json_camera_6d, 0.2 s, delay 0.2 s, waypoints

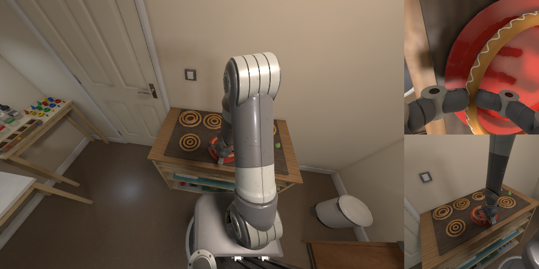R 138 141 915, 6 45 89, 29 -86 41, 5, tips 0 -15 157, 30 107 171, 0 13 161, -30 100 174. Base. Camera 872, 0 -61 -79
{"arm": {"position": [0.138, 0.141, 0.915], "rotation": [-0.956, -0.232, 0.181, 0.288, -0.863, 0.415], "gripper": 0.005, "thumb": [0.000, -0.015, 0.157], "index": [0.030, 0.107, 0.171], "middle": [0.000, 0.013, 0.161], "ring": [-0.030, 0.100, 0.174]}, "base": [0.000, 0.000, 0.000]}

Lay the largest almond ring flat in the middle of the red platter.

{"arm": {"position": [0.134, 0.143, 0.913], "rotation": [-0.956, -0.231, 0.181, 0.288, -0.863, 0.415], "gripper": 0.000, "thumb": [0.000, -0.008, 0.154], "index": [0.030, 0.108, 0.170], "middle": [0.000, -0.004, 0.148], "ring": [-0.030, 0.101, 0.174]}, "base": [0.000, 0.000, 0.000]}
